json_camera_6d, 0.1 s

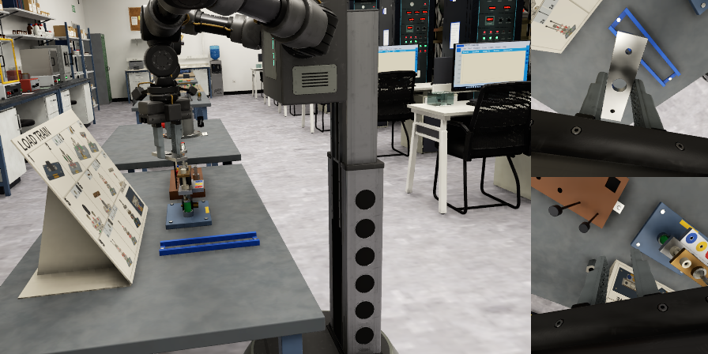R -294 -137 1583, 5 97 25, 81 11 -57, 28. L -226 -59 1147, 4 97 26, 75 -20 64, 30. Base. Camera 1242, -5 -97 -25
{"right": {"position": [-0.294, -0.137, 1.583], "rotation": [0.579, -0.232, 0.782, 0.814, 0.108, -0.571], "gripper": 0.028}, "left": {"position": [-0.226, -0.059, 1.147], "rotation": [-0.664, -0.168, 0.728, 0.747, -0.195, 0.636], "gripper": 0.030}, "base": [0.000, 0.000, 0.000]}

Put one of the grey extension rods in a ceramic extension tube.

{"right": {"position": [-0.306, -0.127, 1.624], "rotation": [0.583, -0.231, 0.779, 0.811, 0.115, -0.573], "gripper": 0.028}, "left": {"position": [-0.215, -0.082, 1.198], "rotation": [-0.554, -0.188, 0.811, 0.831, -0.181, 0.525], "gripper": 0.000}, "base": [0.000, 0.000, 0.000]}
